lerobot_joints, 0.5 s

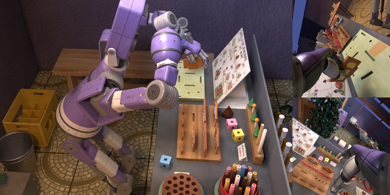R joints 147 27 -62 106 -91 115 -103, 417 -49 1284, 0 0 -100, 100 0 0, 96, tips 15 -12 123, 21 106 124, 4 106 125, -13 107 122. L joints 114 92 -97 89 133 -61 -111, 445 449 937, 42 3 -91, -8 100 0, 3, tips 15 -36 124, 23 -55 126, 6 -54 126, -11 -44 55. Torso joints 413. Base. Camera 385 -1267 2171, -10 74 -66, 99 10 -3
{"right_j1.pos": 146.7, "right_j2.pos": 27.1, "right_j3.pos": -62.2, "right_j4.pos": 105.5, "right_j5.pos": -90.5, "right_j6.pos": 115.1, "right_j7.pos": -103.3, "right_grip.pos": 100, "right_thumb_x.pos": 14.9, "right_thumb_y.pos": -12.0, "right_thumb_z.pos": 123.1, "right_index_x.pos": 21.1, "right_index_y.pos": 105.6, "right_index_z.pos": 124.2, "right_middle_x.pos": 3.9, "right_middle_y.pos": 106.3, "right_middle_z.pos": 125.3, "right_ring_x.pos": -12.5, "right_ring_y.pos": 106.7, "right_ring_z.pos": 121.6, "left_j1.pos": 113.9, "left_j2.pos": 92.0, "left_j3.pos": -96.6, "left_j4.pos": 89.3, "left_j5.pos": 132.7, "left_j6.pos": -61.4, "left_j7.pos": -111.4, "left_grip.pos": 3, "left_thumb_x.pos": 15.0, "left_thumb_y.pos": -36.2, "left_thumb_z.pos": 124.2, "left_index_x.pos": 23.2, "left_index_y.pos": -55.0, "left_index_z.pos": 125.7, "left_middle_x.pos": 5.7, "left_middle_y.pos": -53.8, "left_middle_z.pos": 125.6, "left_ring_x.pos": -10.7, "left_ring_y.pos": -43.7, "left_ring_z.pos": 55.3, "t1.pos": 413.2, "forward.pos": 0.0, "left.pos": 0.0, "turn_left.pos": 0.0}

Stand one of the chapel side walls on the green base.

{"right_j1.pos": 146.7, "right_j2.pos": 27.1, "right_j3.pos": -62.2, "right_j4.pos": 105.5, "right_j5.pos": -90.5, "right_j6.pos": 115.1, "right_j7.pos": -103.3, "right_grip.pos": 100, "right_thumb_x.pos": 14.9, "right_thumb_y.pos": -12.0, "right_thumb_z.pos": 123.1, "right_index_x.pos": 21.1, "right_index_y.pos": 105.6, "right_index_z.pos": 124.2, "right_middle_x.pos": 3.9, "right_middle_y.pos": 106.3, "right_middle_z.pos": 125.3, "right_ring_x.pos": -12.6, "right_ring_y.pos": 106.7, "right_ring_z.pos": 121.6, "left_j1.pos": 109.1, "left_j2.pos": 91.2, "left_j3.pos": -100.0, "left_j4.pos": 82.0, "left_j5.pos": 139.0, "left_j6.pos": -63.4, "left_j7.pos": -126.9, "left_grip.pos": 0, "left_thumb_x.pos": 16.1, "left_thumb_y.pos": -47.9, "left_thumb_z.pos": 120.8, "left_index_x.pos": 22.6, "left_index_y.pos": -49.8, "left_index_z.pos": 123.9, "left_middle_x.pos": 5.4, "left_middle_y.pos": -47.5, "left_middle_z.pos": 122.6, "left_ring_x.pos": -10.8, "left_ring_y.pos": -43.7, "left_ring_z.pos": 55.4, "t1.pos": 413.2, "forward.pos": 0.0, "left.pos": 0.0, "turn_left.pos": 0.0}
